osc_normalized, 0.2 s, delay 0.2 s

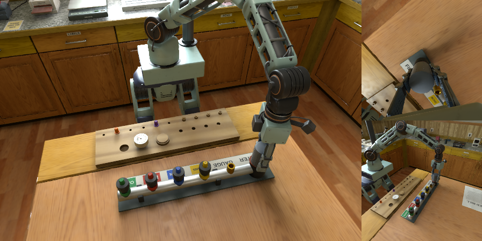R 597 189 82, 0 0 -100, 94 -33 0, 51. Base. Camera 976 -139 694, -69 15 -71, 23 97 -2

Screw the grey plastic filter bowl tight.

[0.000, 0.000, 0.000, 0.000, 0.000, -0.111, 0.38, 0.000, 0.000, 0.000]
